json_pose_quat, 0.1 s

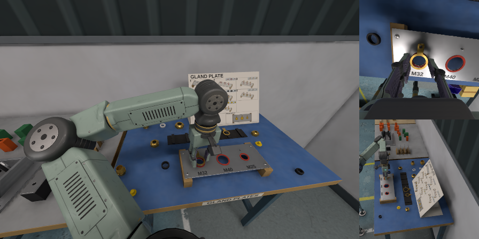R 506 -121 952, 1 0 -100, 12 -99 0, 41. Base. Camera 243 -11 1324, 81 -11 -58, -13 -99 0
{"arm": {"position": [0.506, -0.121, 0.952], "rotation": [0.001, 0.998, 0.059, 0.003], "gripper": 0.041}, "base": [0.000, 0.000, 0.000]}

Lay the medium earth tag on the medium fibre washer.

{"arm": {"position": [0.506, -0.122, 0.946], "rotation": [0.001, 0.998, 0.063, -0.001], "gripper": 0.037}}
